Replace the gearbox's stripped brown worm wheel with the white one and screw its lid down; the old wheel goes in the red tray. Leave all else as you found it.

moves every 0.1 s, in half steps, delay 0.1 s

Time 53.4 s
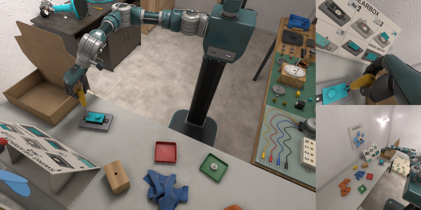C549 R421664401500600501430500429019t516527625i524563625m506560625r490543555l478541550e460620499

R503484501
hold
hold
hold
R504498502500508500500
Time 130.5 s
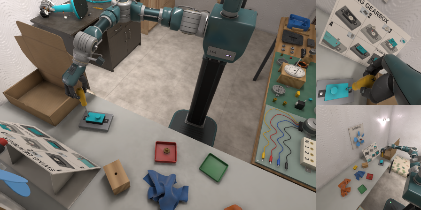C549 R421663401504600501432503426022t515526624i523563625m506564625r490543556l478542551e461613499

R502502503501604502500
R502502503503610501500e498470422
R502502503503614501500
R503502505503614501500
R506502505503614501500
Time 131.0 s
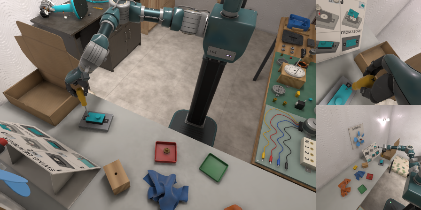C549 R421663401503600497401503510022t515526624i523563625m506564625r490543556l478542551e460607483

R506498505503590501500
R507488503503546501500
R504484502
hold
hold
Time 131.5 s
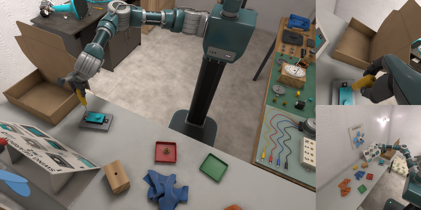C549 R421662402501600497424502565022t515526624i523563625m506564625r490543556l478542551e462605468

hold
hold
hold
R500498500500454500500
R499498498497408499500e488504581
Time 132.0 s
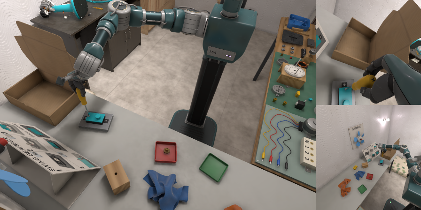C549 R421662402501600497424502565022t515526624i523563625m506564625r490543556l478542551e462605468

R501496502497388499500
R503496501498386501500
R503498498498386501500
R504498495498388501500
R505498497498394501500
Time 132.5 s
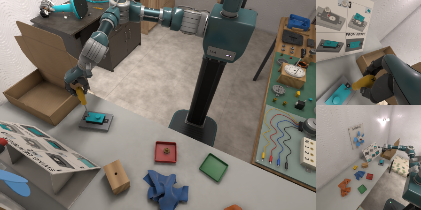C549 R421662401504600499403504478022t515526624i523563625m506564625r490543556l478542551e460609490

R503496498497402499500
R503502501496428501500
R503510501496466501500
R501512502498514501500
R502506503500558500500
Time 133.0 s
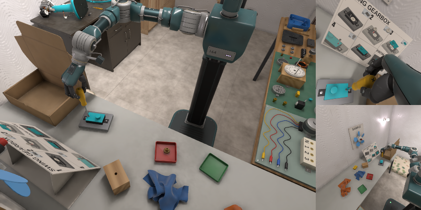C549 R421663401503600501441503420022t515526624i523563625m506564625r490543556l478542551e461614499

R502502503500584500500e498482472
R502502503500600500500
R501502504502610499500
R501504504503614501500
R503502505503614501500
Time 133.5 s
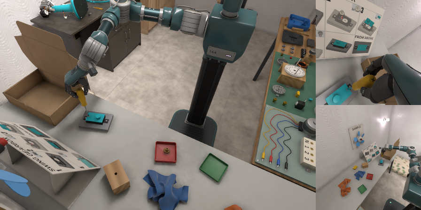C549 R421663401504600498402503480022t514526624i523563625m506564625r490543556l478542551e460609490

R503502505503614501500e511476396
R505500504503604501500
R505492504503566501500
R505486504502514499500
R502486503500454500500
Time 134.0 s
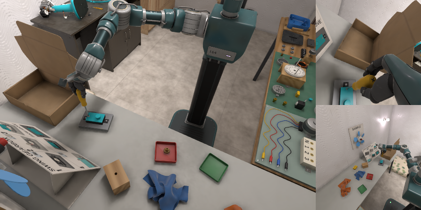C549 R421663401501600497423503563022t514526624i523563625m506564625r490543556l478542551e462605468

R501490502498410501500
R501496502498392501500
R503498498498388501500
R504498495498386501500
R504498495498388501500t503521494i499490497
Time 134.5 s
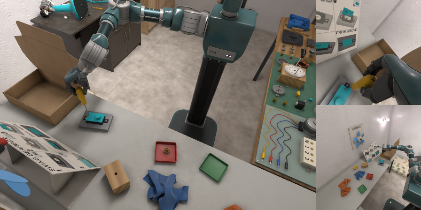C549 R421662401504600498400503496022t514526624i523563625m506564625r490543556l478542551e460608486

R503496498498394501500
R504496499498402501500
R502496499496432501500
R502496499496470501500
hold
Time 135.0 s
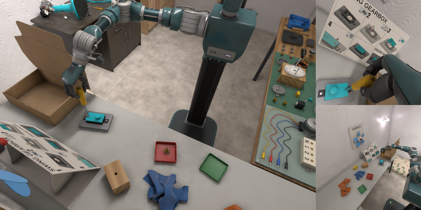C549 R421662401503600501439503421022t515526624i524563625m506564625r490543556l478542551e461613499

hold
R504508502
R504516502500506500500
R502512503502538499500
R502504503502570499500e499482477
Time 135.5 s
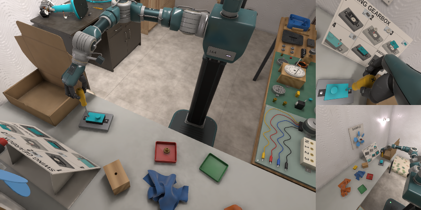C549 R421663401503600500440502420022t515526624i524563625m506564625r490543556l478542551e461614499

R502504503503592501500
R501502504503604501500
R502504503501612502500
R501504504501614502500
R503502505503614501500
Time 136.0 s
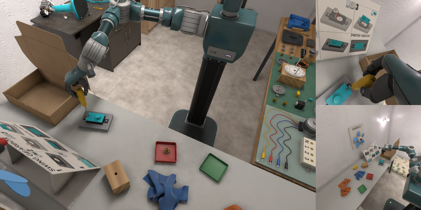C549 R421663401503600498401503489022t515526624i524563625m506564625r490543556l478542551e460608488

R503502505503614501500
R505498504503590501500
R505490504503546501500e510488454
R503486505502490499500
R504486502500434500500
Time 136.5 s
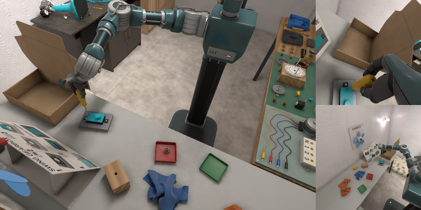C549 R421663401501600497423502564022t515526624i524563625m506564625r490543556l478542551e462605468

R503494501500400500500
R502498499500388500500
R502498496497386499500
R505498497497386499500
R505496497498392501500
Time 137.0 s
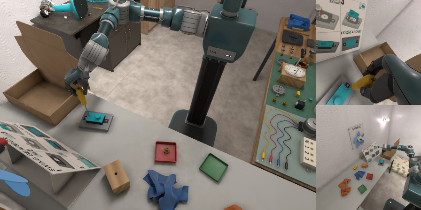C549 R421662401504600499401504488022t515526624i524563625m506564625r490543556l478542551e460608488

R503496498498398501500
R503498498497412499500
R503506501496448501500
R503512501497490499500
R502510503500538500500
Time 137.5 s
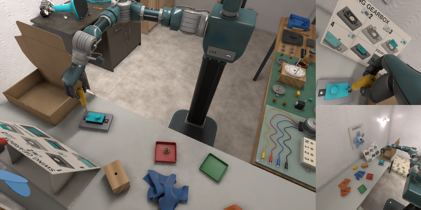C549 R421663401503600501440503420022t515526624i524563625m506564625r490543556l478542551e461613499

R502504503500572500500e499486481
R502504503500594500500
R499502503502606499500
R499504503503612501500
R501504504503614501500
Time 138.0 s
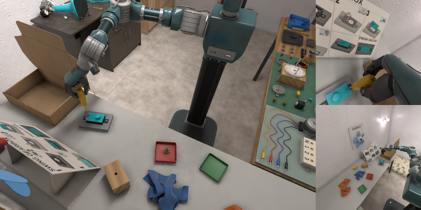C549 R421663401504600498405504470022t515526624i524563625m506564625r490543556l478542551e460610492

R503502505503614501500e508474398
R505502507503614501500
R505496504504586502500
R505488504503542501500
R503486505
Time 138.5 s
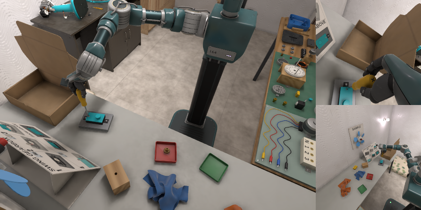C549 R421663401501600497420503560022t515526624i524563625m506564625r490543556l478542551e462605469

hold
hold
hold
hold
hold
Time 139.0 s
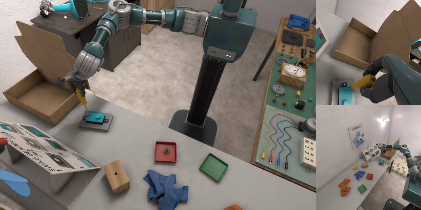C549 R421662402501600497423503564022t515526624i524563625m506564625r490543556l478542551e462604468

R502496499498456501500
R501496497498410501500
R501496502498390501500
R503496501498388501500
R503498498498386501500
